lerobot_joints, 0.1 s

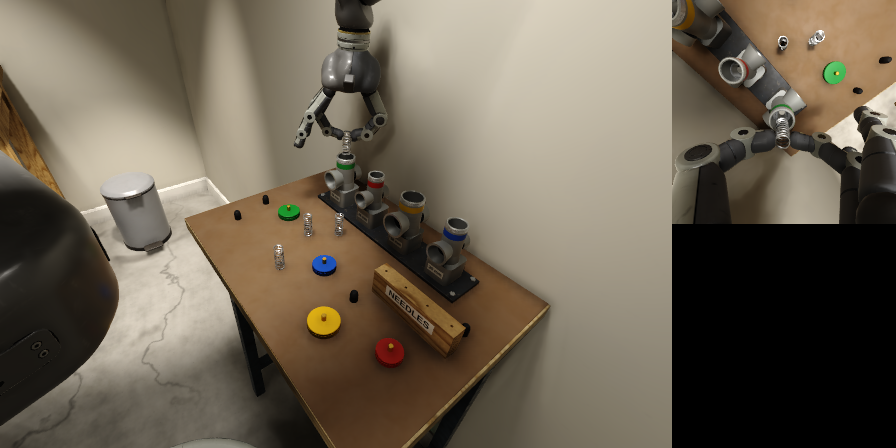R joints 17 56 40 83 -57 65 -104, 689 94 167, -1 2 -100, -47 88 2, 13, tips 0 -21 157, 30 96 176, 0 16 159, -30 94 176. Torso joints 887. Camera 118 -279 458, 65 45 -61, 58 -81 3
{"j1.pos": 17.5, "j2.pos": 56.5, "j3.pos": 40.1, "j4.pos": 82.6, "j5.pos": -56.6, "j6.pos": 65.5, "j7.pos": -103.9, "grip.pos": 9, "thumb_x.pos": 0.0, "thumb_y.pos": -20.9, "thumb_z.pos": 157.2, "index_x.pos": 30.3, "index_y.pos": 95.9, "index_z.pos": 176.1, "middle_x.pos": 0.0, "middle_y.pos": 15.8, "middle_z.pos": 159.5, "ring_x.pos": -30.3, "ring_y.pos": 94.1, "ring_z.pos": 175.9, "t1.pos": 886.6}

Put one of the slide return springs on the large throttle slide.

{"j1.pos": 17.4, "j2.pos": 58.1, "j3.pos": 39.6, "j4.pos": 82.5, "j5.pos": -56.6, "j6.pos": 63.3, "j7.pos": -102.6, "grip.pos": 0, "thumb_x.pos": 0.0, "thumb_y.pos": -16.2, "thumb_z.pos": 155.1, "index_x.pos": 30.3, "index_y.pos": 95.4, "index_z.pos": 176.4, "middle_x.pos": 0.0, "middle_y.pos": 8.2, "middle_z.pos": 156.1, "ring_x.pos": -30.3, "ring_y.pos": 94.2, "ring_z.pos": 175.8, "t1.pos": 886.6}
